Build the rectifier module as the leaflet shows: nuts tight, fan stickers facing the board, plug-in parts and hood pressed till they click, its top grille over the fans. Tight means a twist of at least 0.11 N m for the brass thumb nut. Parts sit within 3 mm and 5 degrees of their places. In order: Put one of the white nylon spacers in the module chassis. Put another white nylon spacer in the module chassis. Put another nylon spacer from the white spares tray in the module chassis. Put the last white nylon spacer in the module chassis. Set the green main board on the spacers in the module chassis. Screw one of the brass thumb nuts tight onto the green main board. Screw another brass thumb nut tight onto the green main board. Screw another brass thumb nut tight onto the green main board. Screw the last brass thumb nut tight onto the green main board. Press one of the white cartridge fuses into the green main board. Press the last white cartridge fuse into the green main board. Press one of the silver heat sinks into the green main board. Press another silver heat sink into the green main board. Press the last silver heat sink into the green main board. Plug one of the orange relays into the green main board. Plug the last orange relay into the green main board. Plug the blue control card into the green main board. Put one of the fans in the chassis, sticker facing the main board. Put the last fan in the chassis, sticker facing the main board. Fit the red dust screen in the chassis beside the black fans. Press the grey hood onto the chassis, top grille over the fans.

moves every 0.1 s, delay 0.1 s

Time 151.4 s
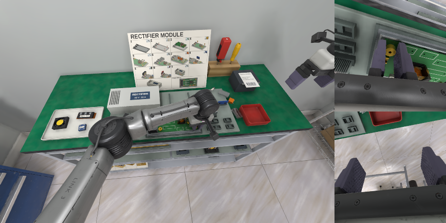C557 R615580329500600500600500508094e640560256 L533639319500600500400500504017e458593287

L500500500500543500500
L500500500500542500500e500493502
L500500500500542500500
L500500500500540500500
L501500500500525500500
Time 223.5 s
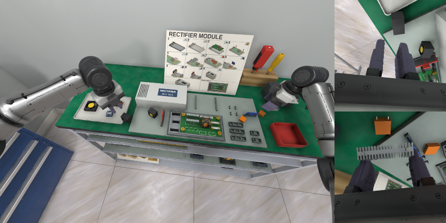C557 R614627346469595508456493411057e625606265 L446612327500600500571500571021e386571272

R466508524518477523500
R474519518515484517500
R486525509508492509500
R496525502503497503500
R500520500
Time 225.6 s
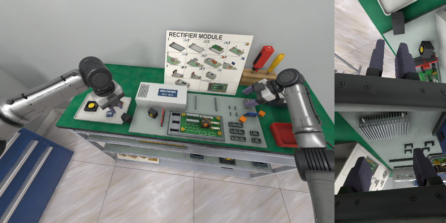C557 R601632356457590510486504401072e618608271 L446612327500600500571500571021e386571272

R505503500491504465500
R505504500492504468500
R504502500496502480500
hold
hold
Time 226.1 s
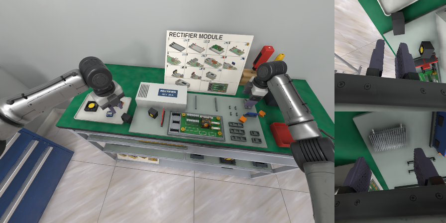C557 R604633356500600501481501402072e615603276 L446612327500600500571500571021e386571272

R500501500
R499502500
R500510499499499500500
R501517499
R501518499500499500500
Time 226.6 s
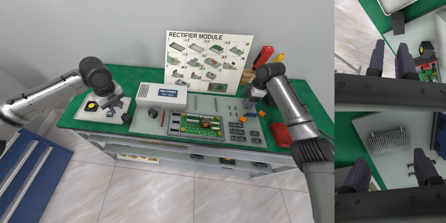C557 R604639355500600500482500402072e614605276 L446612327500600500571500571021e386571272

R500514499
R500511500
R500509500
R500506500
hold
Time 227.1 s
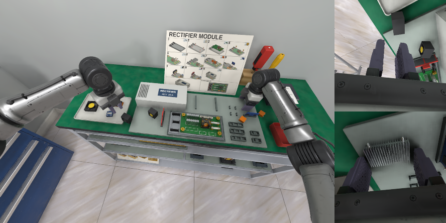C557 R604643355500600500483500401072e614607275 L446612327500600500571500571021e386571272

hold
R500500500500500500460
R500500500500500500460
R500500500500500500460
hold
R500500500500500500460
R500500500500500500490
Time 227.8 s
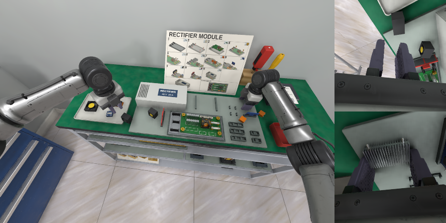C557 R604644355500600500483500401058e614607275 L446612327500600500571500571021e386571272

R500500500500500500490
R500500500500500500490
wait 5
R499482500500498500500
R497466499502494500500
R491468496506482498500
R483481492509470496500e517496488
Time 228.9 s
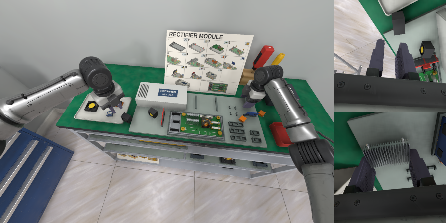C557 R603634355501600503491503400057e617605274 L446612327500600500571500571021e386571272

R478490489511463495500
R477493489512459493500
R477494490512459490500
R477494490511460488500
R477493490511460486500
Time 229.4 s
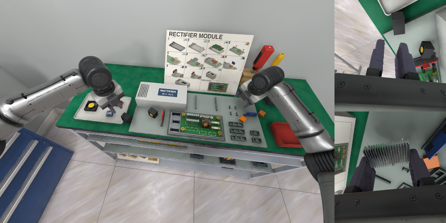C557 R590628349505596529567518428057e625604266 L446612327500600500571500571021e386571272

R478494490511461485500
R478493490511462483500
R477492489511463480500
R477493489511464478500
R477493490510465476500e505491498
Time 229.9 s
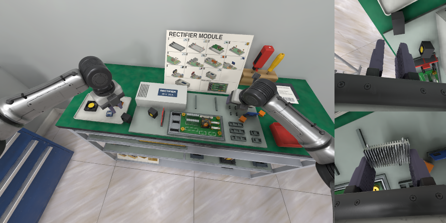C557 R577624343508585553600495494057e630602262 L446612327500600500571500571021e386571272

R477493490510466474500
R478492489510468473500
R478492489509469472500
R477492489509470470500
R477492489509472468500
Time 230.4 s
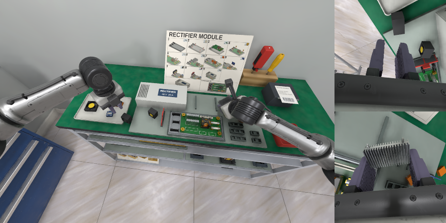C557 R564621337510568573570443544057e630599263 L446612327500600500571500571021e386571272

R477493489509474466500
R477492489509476465500
R477492489509478464500e490494515
R477492488508479463500
R477492488508481462500
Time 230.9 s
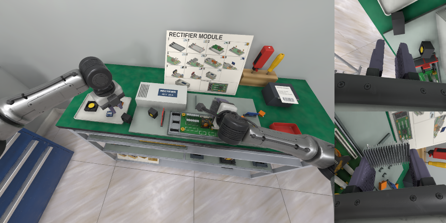C557 R552616331512546588495412547057e625596270 L446612327500600500571500571021e386571272

R477492489508483461500
R476492488508485460500
R477491488508487459500e478489522
R477491488508489459500e474485524
R477492488508492458500
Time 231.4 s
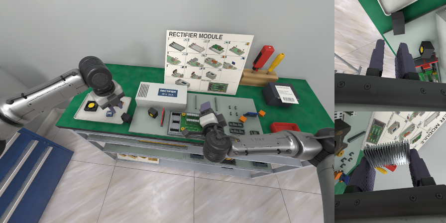C557 R540612325513524596429435526057e614591282 L446612327500600500571500571021e386571272

R477493488508494458500
R478500489507496460500
R481508490506498464500e473510512
R488523493504499478500e488535497
R496537497e501549484
